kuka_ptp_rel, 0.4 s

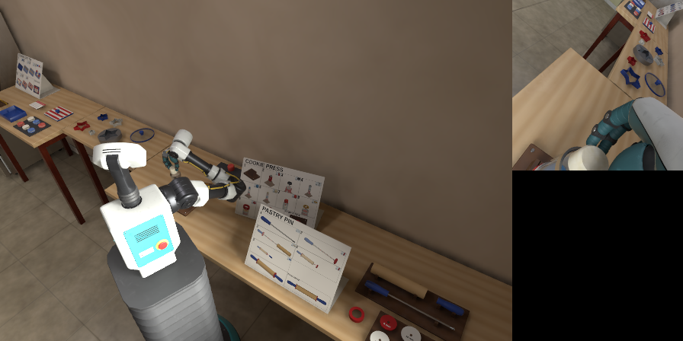R joints 18 51 137 60 -97 20, 409 -281 270, -1 0 -100, 93 38 -1, 27, tips 15 25 124, 24 67 126, 6 67 125, -10 43 56, -22 42 51. Torso joints 441. Base. Camera -1002 87 1380, 66 -39 -64, -55 -83 -6

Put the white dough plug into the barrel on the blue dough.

PTP_REL {A1 -1.61, A2 1.60, A3 -0.48, A4 0.12, A5 3.22, A6 -0.13}
GRIP(12.4)
